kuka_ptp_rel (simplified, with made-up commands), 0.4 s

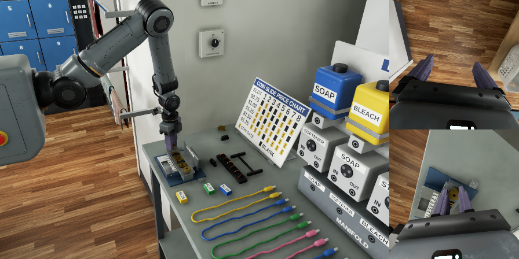R joints 2 128 -69 121 -18 8 -120, 148 -595 57, 0 0 -100, 64 -77 0, 24. L joints 33 -12 -13 73 -9 -108 25, 579 58 33, 0 0 -100, 0 100 0, 94. Torso joints 557. Base. Camera -916 -289 786, 80 -31 -51, -37 -93 -1

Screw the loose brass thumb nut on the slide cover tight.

R: PTP_REL {A1 2.01, A2 -0.43, A3 -0.63, A4 -0.01, A5 -1.55, A6 -0.24, A7 11.84}
R: GRIP(0.2)
